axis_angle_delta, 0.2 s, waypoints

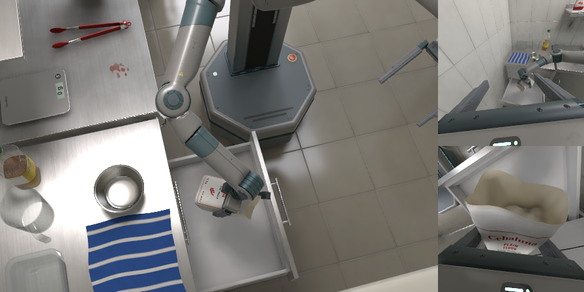R 653 -361 716, -17 -25 -95, 84 -54 0, 113. L 662 74 1297, 30 -82 -48, -93 -36 4, 128. Camera 1046 -505 2319, -34 10 -93, 24 97 2

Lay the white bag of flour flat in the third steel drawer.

right position: -1.7 -2.2 -10.4; rotation: -0.48 0.20 0.86 21.4; gripper: 10.3
left position: -0.1 0.0 0.0; rotation: -0.66 -0.75 -0.03 0.1
